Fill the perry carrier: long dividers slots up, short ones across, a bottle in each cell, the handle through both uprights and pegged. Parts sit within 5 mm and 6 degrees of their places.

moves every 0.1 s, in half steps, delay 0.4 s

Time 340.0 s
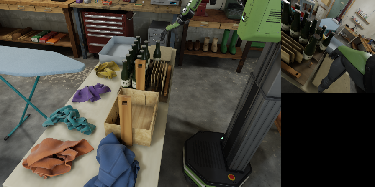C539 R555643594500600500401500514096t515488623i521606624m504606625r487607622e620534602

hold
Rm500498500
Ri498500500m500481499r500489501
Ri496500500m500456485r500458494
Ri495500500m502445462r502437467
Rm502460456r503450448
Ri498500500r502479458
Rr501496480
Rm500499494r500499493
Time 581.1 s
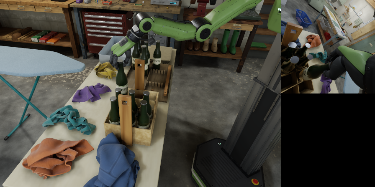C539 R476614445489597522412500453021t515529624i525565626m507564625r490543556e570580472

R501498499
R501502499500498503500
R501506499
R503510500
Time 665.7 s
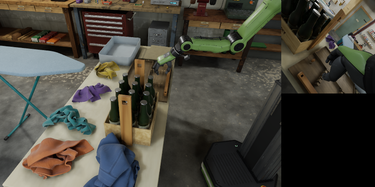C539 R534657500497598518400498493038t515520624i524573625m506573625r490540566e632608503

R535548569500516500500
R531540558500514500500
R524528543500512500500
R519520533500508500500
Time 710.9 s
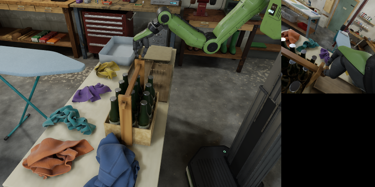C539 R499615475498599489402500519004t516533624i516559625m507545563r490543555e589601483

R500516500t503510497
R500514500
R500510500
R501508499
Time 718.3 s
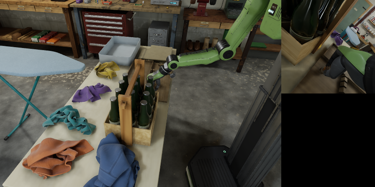C539 R519681488500600505400500505004t515532624i516558626m506544570r490540562e614613488

R499478501m500500497
R499468504500502500500m500500497r500501499
R497460506500504500500
R491452516500506500500
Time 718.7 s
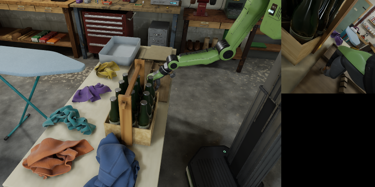C539 R519681488500600505400500505004t515532624i516558626m506544567r490541559e614613488

R486446528501510499500m500501499r499501499
R478436542500516497500
R476430554500520497500
R475426558501520499500
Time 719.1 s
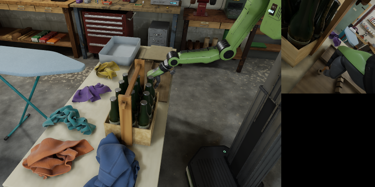C539 R519675489500600505400500506004t515532624i516558626m506544564r490542557e615613489

R476424559501522499500
R478420558501524499500
R479420559501524499500
R482420559503524500500
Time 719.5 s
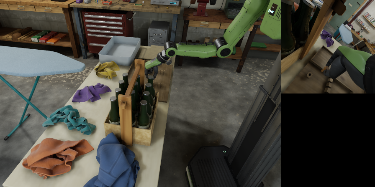C539 R515662497502600505401501517005t515532624i516558626m506545563r489543556e611611494

R483420560501524501500
R485418559501526501500
R488418559500526503500
R489418557500526503500
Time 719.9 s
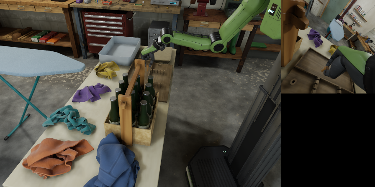C539 R510645509504600505406502533005t515532624i516558626m506545563r489543556e604607502

R490416556500528503500
R493416556499528504500
R494418554499528504500
R496426550499524504500
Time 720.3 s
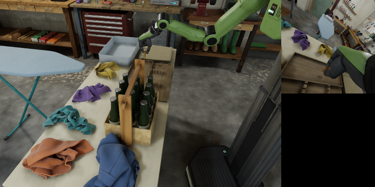C539 R506628521503600505413500550005t515532624i516558626m506545563r489543556e597601509

R499436543499520504500
R502454531499516504500
R501468520500510503500
R501484511
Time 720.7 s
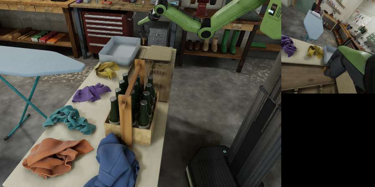C539 R504611533501600504425499566005t515532624i516558626m506545563r489543556e590593516

R502496504500502500500t502512496i502489496
hold
hold
hold
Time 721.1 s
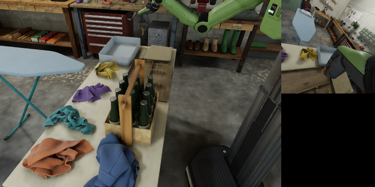C539 R504601539499600503433497575005t515532624i516558626m506545563r489543556e587587519

B500500505
B500500514
B500500525
R498500496 B500500534
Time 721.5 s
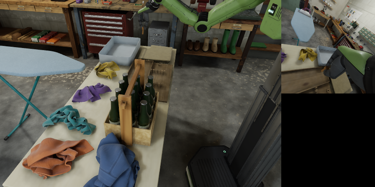C539 R504600540499600503434497575004t515532624i516558626m506545563r489543556e587587520

B500500544
R498498496 B500500552
B500500560
B500500567
